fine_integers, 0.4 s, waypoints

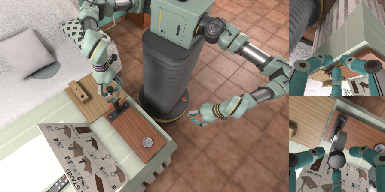R 573 -22 1063, 0 -1 -100, 27 96 0, 50, tips 0 -33 146, 29 17 146, -28 16 147. L 386 359 912, 12 -46 -88, 54 78 -33, 16, tips 0 16 147, 14 -8 146, -14 -8 146. Base. Camera 776 347 1656, -39 -31 -87, -61 79 -1
57314,-2243,106282,4306,31084,-75,5005,0,-3297,14640,2893,1674,14648,-2844,1610,14672,38631,35932,91213,7582,27251,-6102,1629,0,1595,14673,1406,-839,14637,-1377,-836,14622,0,0,0

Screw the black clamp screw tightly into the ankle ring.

57383,-2312,106205,-11579,29180,-56,2472,0,-2540,14529,1999,1146,14430,-1939,1125,14404,38640,35938,91215,7579,27261,-6094,1620,0,1593,14676,1420,-837,14633,-1383,-848,14618,23,26,6
